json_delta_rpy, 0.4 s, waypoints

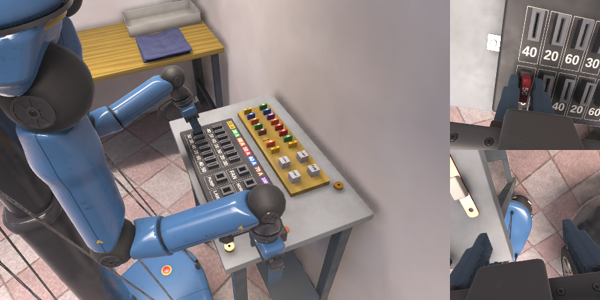R 363 -284 67, 0 0 -100, 0 -100 0, 94. L 353 277 62, 21 0 -98, 0 -100 0, 18. Base. Camera 188 -635 806, 20 70 -69, 94 -34 -7

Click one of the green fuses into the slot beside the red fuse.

{"right": {"position": {"x": -0.2, "y": -0.1, "z": -0.4}}, "left": {"position": {"x": 24.2, "y": -5.7, "z": 25.4}}, "base": {"forward": 0.0, "left": 0.1, "turn_left": 0.0}}
